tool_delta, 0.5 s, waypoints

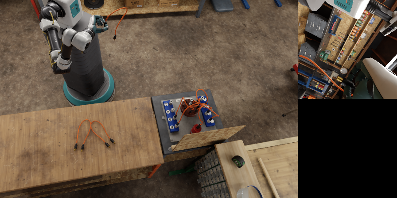R -141 940 942, 85 19 49, -49 -6 87, 2, tips 17 36 105, 18 61 107, 7 45 62, -10 43 56, -22 42 51. Base. Camera 2387, 9 89 45, 100 -10 0

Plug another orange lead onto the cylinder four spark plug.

R500500499500500500498t505525485i508469473m500500500r500500500l500500500 B508508494
